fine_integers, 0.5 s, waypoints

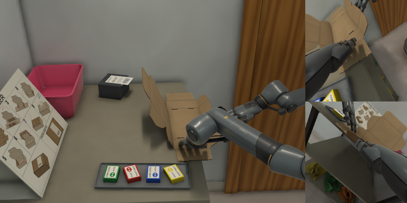R 353 -52 768, 24 12 -96, 85 45 27, 26, tips 58 103 74, 33 143 96, 6 148 106, -22 143 99. L 471 203 781, -2 11 -99, -40 91 11, 29, tips 58 -103 74, 33 -143 97, 6 -154 100, -22 -144 97. Base. Camera 314 1142 1577, 27 -82 -50, -95 -30 -3
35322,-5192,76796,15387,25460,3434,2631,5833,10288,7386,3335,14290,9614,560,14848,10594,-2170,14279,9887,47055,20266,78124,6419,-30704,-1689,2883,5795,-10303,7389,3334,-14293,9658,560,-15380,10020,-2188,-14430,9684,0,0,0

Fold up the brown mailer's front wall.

42164,-2716,78257,15383,25541,3277,3005,5798,10301,7393,3327,14215,9684,560,15744,9539,-2157,14453,9687,46572,21066,76502,6340,-30113,-3108,1341,5798,-10303,7391,3334,-14193,9658,560,-12406,12294,-2162,-14501,9656,1,0,-2
